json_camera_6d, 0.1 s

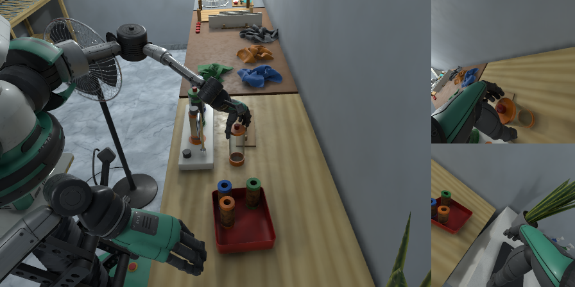R -88 200 538, 4 75 66, 100 -3 -3, 96, tips 15 -12 123, 21 106 124, 4 106 125, -13 107 122, -28 104 102. L 76 -50 1027, 3 74 67, -71 49 -51, 76, tips 15 -1 125, 21 -92 126, 4 -91 125, -13 -92 122, -28 -92 108. Base. Camera 806, -4 -75 -66
{"right": {"position": [-0.088, 0.200, 0.538], "rotation": [0.002, -0.663, 0.748, 0.999, -0.032, -0.030], "gripper": 0.096, "thumb": [0.015, -0.012, 0.123], "index": [0.021, 0.106, 0.124], "middle": [0.004, 0.106, 0.125], "ring": [-0.013, 0.107, 0.122], "little": [-0.028, 0.104, 0.102]}, "left": {"position": [0.076, -0.050, 1.027], "rotation": [0.702, 0.457, -0.546, -0.711, 0.486, -0.507], "gripper": 0.076, "thumb": [0.015, -0.001, 0.125], "index": [0.021, -0.092, 0.126], "middle": [0.004, -0.091, 0.125], "ring": [-0.013, -0.092, 0.122], "little": [-0.028, -0.092, 0.108]}, "base": [0.000, 0.000, 0.000]}

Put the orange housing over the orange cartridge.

{"right": {"position": [-0.088, 0.200, 0.538], "rotation": [0.001, -0.664, 0.748, 0.999, -0.032, -0.030], "gripper": 0.096, "thumb": [0.015, -0.012, 0.123], "index": [0.021, 0.106, 0.124], "middle": [0.004, 0.106, 0.125], "ring": [-0.013, 0.107, 0.122], "little": [-0.028, 0.104, 0.102]}, "left": {"position": [0.077, -0.038, 1.038], "rotation": [0.702, 0.457, -0.547, -0.712, 0.487, -0.506], "gripper": 0.070, "thumb": [0.015, -0.003, 0.125], "index": [0.021, -0.088, 0.126], "middle": [0.004, -0.087, 0.125], "ring": [-0.013, -0.088, 0.122], "little": [-0.027, -0.089, 0.109]}, "base": [0.000, 0.000, 0.000]}
